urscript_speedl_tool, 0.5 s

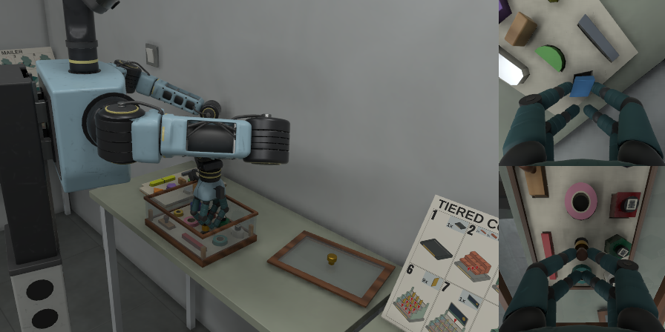R -82 644 1079, 0 100 0, 72 0 69, 11, tips 18 -13 131, 19 14 131, -19 7 128, -19 -8 129. L -113 664 1472, 0 100 0, 6 0 100, 22, tips 19 19 130, 19 -20 130, -19 -11 128, -19 10 128. Base. Camera 704, 2 40 92, 100 -4 0

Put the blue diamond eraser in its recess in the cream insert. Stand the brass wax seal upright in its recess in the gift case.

speedl(in_tool([0.003, -0.001, 0.023, 0.00, 0.00, 0.00]), a=5) # right
rq_move(255) # right
set_thumb([0.000, 0.000, 0.000]) # right
set_index([0.000, 0.000, 0.000]) # right
set_middle([0.000, 0.000, 0.000]) # right
set_ring([0.000, 0.000, 0.000]) # right
speedl(in_tool([0.001, 0.005, 0.012, 0.00, 0.00, -0.26]), a=5) # left
rq_move(238) # left
set_thumb([0.000, 0.000, 0.000]) # left
set_index([0.000, 0.000, 0.000]) # left
set_middle([0.000, 0.000, 0.000]) # left
set_ring([0.000, 0.000, 0.000]) # left
set_base([0.000, 0.000, 0.000])
